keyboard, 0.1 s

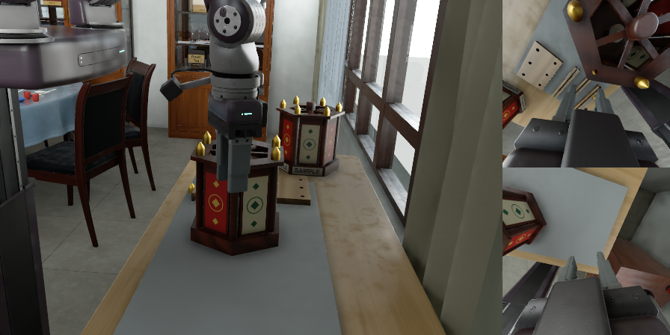R -18 240 647, 0 100 0, 37 0 -93, 40. L -18 256 1033, -1 100 0, -89 -1 -46, 38. Base. Camera 471, 1 32 95, 100 -4 0

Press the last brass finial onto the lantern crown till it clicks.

L> a7 f7 w5 q4
